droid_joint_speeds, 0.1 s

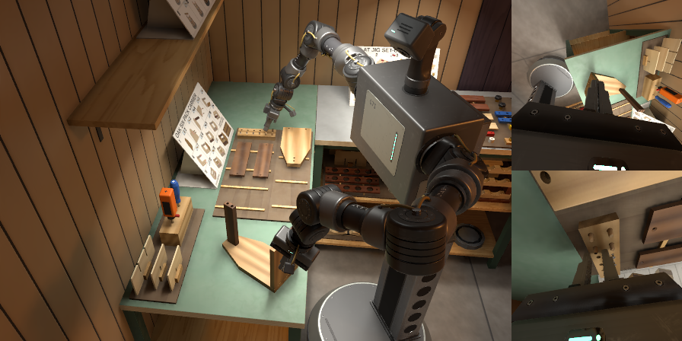R joints 64 93 -129 82 -4 1 -71, 255 -756 56, 35 -15 -93, 40 92 0, 20. L joints 115 41 -120 122 -54 0 30, 499 223 307, 20 -23 -95, 63 -72 31, 0. Torso joints 908. Base. Camera 745 919 1264, -19 -74 -65, -96 27 -3

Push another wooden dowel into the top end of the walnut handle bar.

[-0.06, -0.06, -0.06, -0.04, 0.12, -0.01, 0.06, 0.82, 0.00, 0.01, 0.00, 0.01, 0.00, -0.01, 0.00, 0.95, 0.000, 0.000, 0.000, 0.00]
